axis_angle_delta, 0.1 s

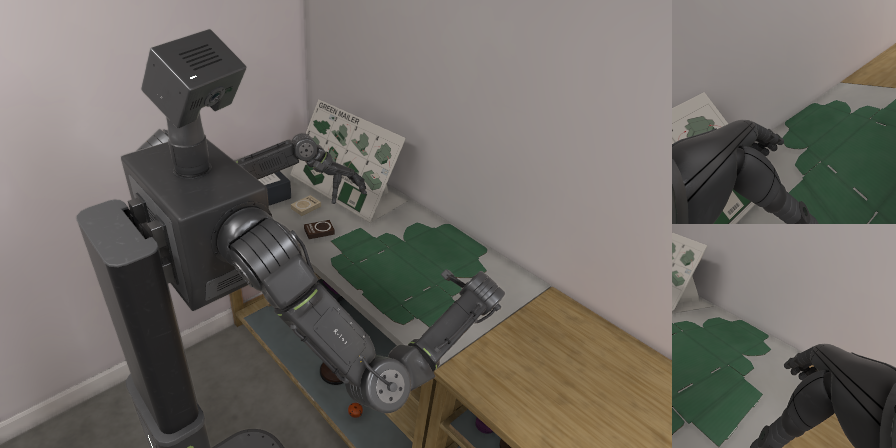R 565 -284 156, 5 41 -91, 98 15 12, 81, tips 13 -10 103, 18 89 104, 3 90 105, -11 90 102, -24 88 86. L 592 204 181, 0 -35 -94, -97 24 -8, 81, tips 13 10 103, 18 -89 104, 3 -90 105, -11 -90 102, -24 -88 86. Base. Camera -255 -822 1053, 49 64 -59, 79 -61 0

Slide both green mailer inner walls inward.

right position: 2.0 5.6 1.7; rotation: -0.48 0.17 0.86 4.6; thumb: 0.0 0.0 0.0
left position: 0.0 0.0 0.0; rotation: -0.43 -0.68 -0.59 0.1
base: 0.0 0.0 0.0
